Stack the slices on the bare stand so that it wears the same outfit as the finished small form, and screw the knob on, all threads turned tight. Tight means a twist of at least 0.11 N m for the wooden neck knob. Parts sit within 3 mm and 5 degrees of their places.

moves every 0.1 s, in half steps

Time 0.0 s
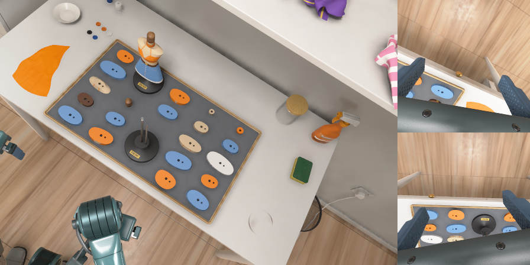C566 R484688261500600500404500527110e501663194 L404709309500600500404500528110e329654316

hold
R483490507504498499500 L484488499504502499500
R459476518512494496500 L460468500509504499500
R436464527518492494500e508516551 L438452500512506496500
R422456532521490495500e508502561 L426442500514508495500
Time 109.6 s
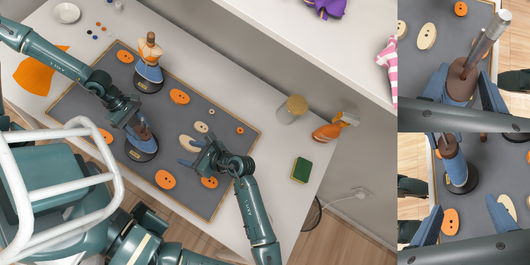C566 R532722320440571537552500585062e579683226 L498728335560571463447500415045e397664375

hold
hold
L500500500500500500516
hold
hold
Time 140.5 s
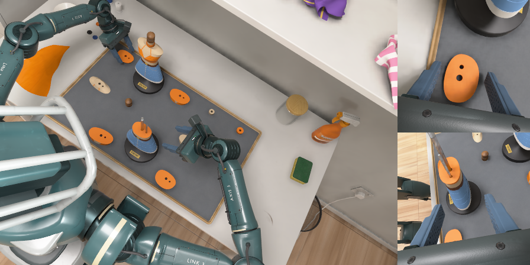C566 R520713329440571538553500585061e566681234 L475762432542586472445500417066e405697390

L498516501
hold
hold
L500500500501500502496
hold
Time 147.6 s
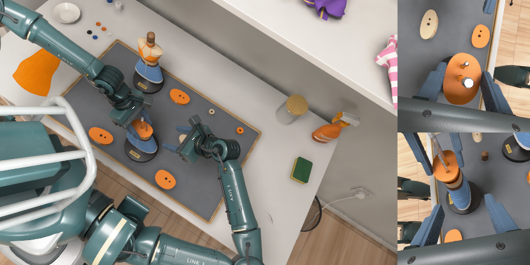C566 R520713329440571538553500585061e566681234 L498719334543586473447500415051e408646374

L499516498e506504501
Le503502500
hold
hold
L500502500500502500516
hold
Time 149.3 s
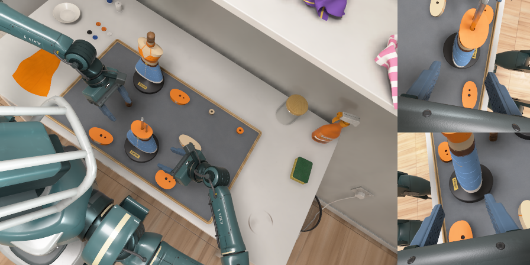C566 R518736317438566542557500582061e561692219 L478713349543586473447500415067e382651378

R493572463502504503500 L432490562500498500500
R495558469 L443492551
R498544477501502502500 L460494540e457516492
R499524486 L479498523
R501508494
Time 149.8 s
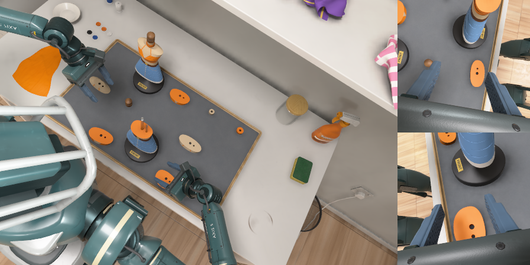C566 R516750310438564545558500581061e557696212 L465710361543586474448500415067e366658377

hold
hold
hold
R494524505500502500500
R489548508500504500500
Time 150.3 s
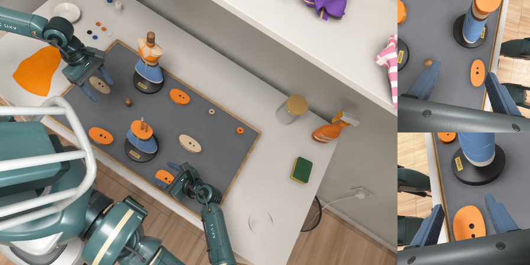C566 R516752310438564545559500581061e557696213 L465710361543586474448500415067e366657377

R489556505
R494550502500502500500
R500538500
R508524497
R516512491
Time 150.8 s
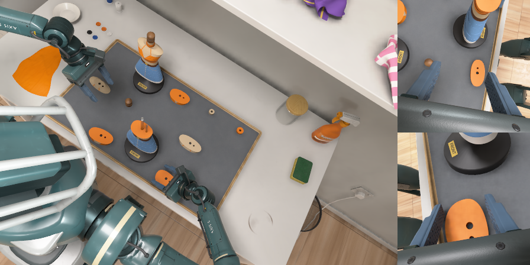C566 R515763310439564546560500580061e560695218 L465711361543586474448500415067e366657377

R519504486
R522502486
R519502489
R511502495
R503500498
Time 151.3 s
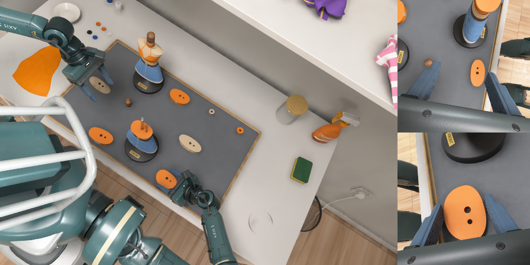C566 R519764307439564546560500580061e558695215 L465711361543586474448500415067e366657377

hold
hold
R503500500500500500496
hold
R502500499500500500496
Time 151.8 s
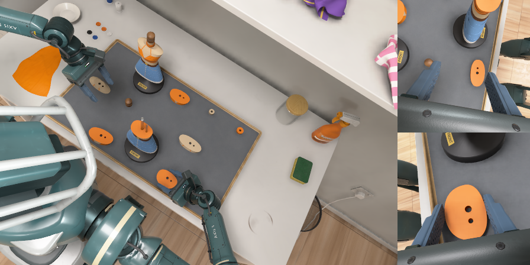C566 R520764307439564546560500580057e558695214 L465711361543586474448500415067e366657377

hold
hold
hold
R501468502
R501434504
R502412513
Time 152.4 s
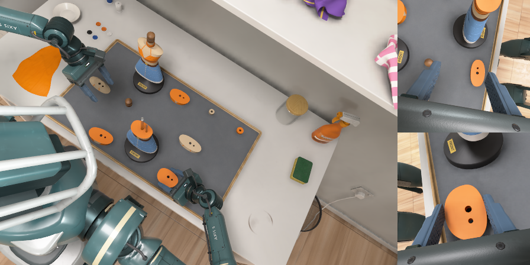C566 R520758308439564546560500580057e556696211 L465711361543586474448500415067e366657377

R503406525
R503404535
R505402541500498500500
R506402545
R507402547
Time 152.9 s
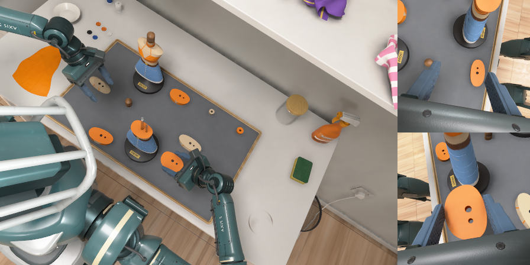C566 R522732317439565545560500580057e559693216 L465711361543586474448500415067e366657377

R506402545501498502500
R503402545
R499402546
R491404546
R476408545500498500500
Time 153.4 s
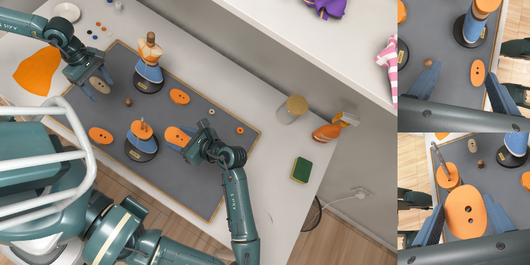C566 R521705329438565545559500581057e565685231 L465711361543586474448500415067e366657377

R456416542500496500500
R431442531500496500500
R411468521501496502500e501464546
R409488512e498468538
R420502506500496500500e499474533
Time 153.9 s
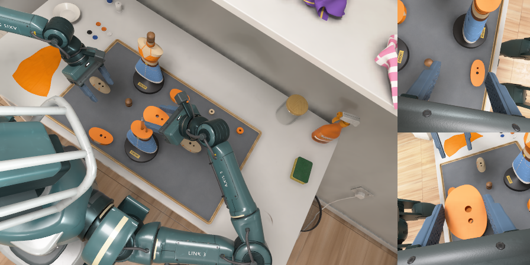C566 R503692336437565543556500583057e567675246 L465711361543586474448500415067e366657377

R447516502
R473522500
R492516499
hold
R500502500
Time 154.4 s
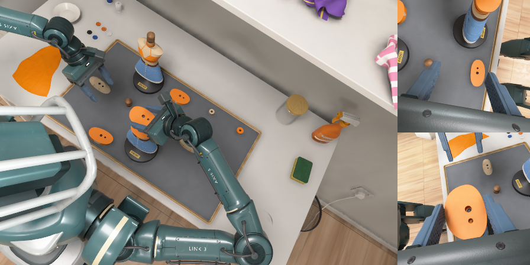C566 R495695337436565542555500583057e567674249 L465711361543586474448500415067e366657377

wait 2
R498500501
R497500502
R497504502
R498508501
R500510500
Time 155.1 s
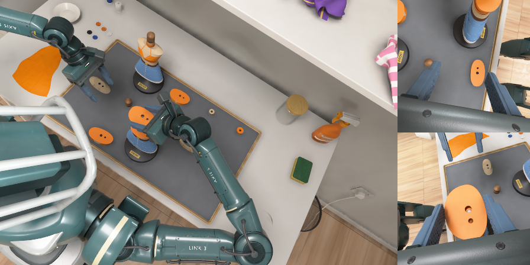C566 R495696337436565542555500583057e567674249 L465711361543586474448500415067e366657377

R500510500
R500510500
R500510500
R500510500
R500510500
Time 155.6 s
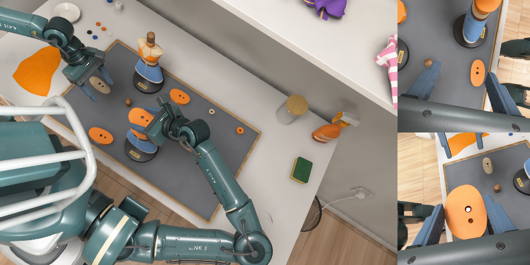C566 R495699337436565542555500583057e567675249 L465711361543586474448500415067e366657377

R500510500
R500510500
hold
hold
hold
